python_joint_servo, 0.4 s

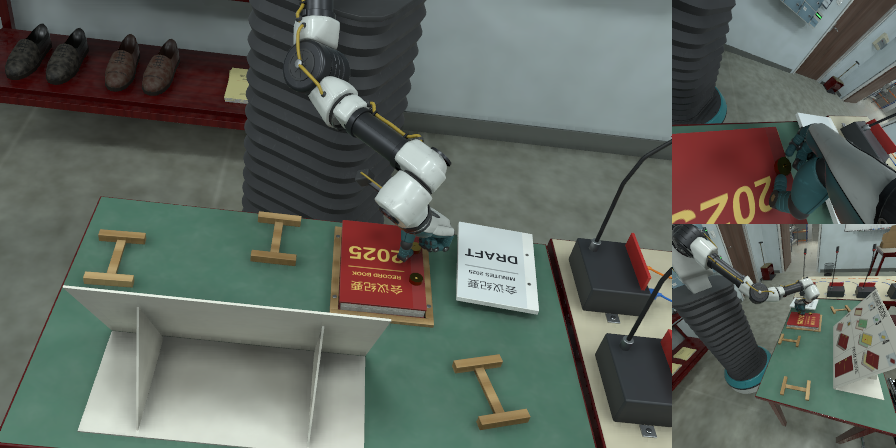R joints 24 35 61 69 -91 -92, 431 -413 24, 0 0 -100, 24 97 0, 16, tips 17 27 107, 16 72 109, 6 44 74, -10 40 66, -21 39 59. Torso joints 430. Base. Camera 764 -1425 991, -34 67 -66, 84 53 11
arm.servo_j([0.415, 0.610, 1.065, 1.200, -1.583, -1.613])
arm.gripper.move(0.016)
arm.move_thumb(0.017, 0.027, 0.107)
arm.move_index(0.016, 0.072, 0.109)
arm.move_middle(0.006, 0.044, 0.074)
arm.move_ring(-0.010, 0.040, 0.066)
arm.move_little(-0.021, 0.039, 0.059)
torso.move(0.430)
base.move(0.000, 0.000, 0.000)

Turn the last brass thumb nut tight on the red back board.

arm.servo_j([0.103, 0.700, 1.429, 1.192, -1.146, -0.925])
arm.gripper.move(0.000)
arm.move_thumb(0.017, 0.033, 0.105)
arm.move_index(0.018, 0.063, 0.106)
arm.move_middle(0.006, 0.044, 0.069)
arm.move_ring(-0.010, 0.040, 0.061)
arm.move_little(-0.020, 0.040, 0.054)
